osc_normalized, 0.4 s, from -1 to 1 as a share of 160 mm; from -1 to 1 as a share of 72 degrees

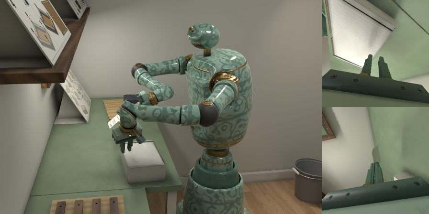R 509 42 176, 91 5 -42, -42 -2 -91, 0. L 559 336 123, 1 -39 -92, 96 25 -10, 19. Base. Camera 727 1624 766, -22 -92 -33, -97 23 2

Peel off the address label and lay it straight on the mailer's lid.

[0.009, 0.139, -0.029, 0.006, -0.043, -0.023, 1.00, 0.000, 0.000, 0.000, 0.000, 0.000, 0.000, 0.66, 0.000, 0.000, 0.000]
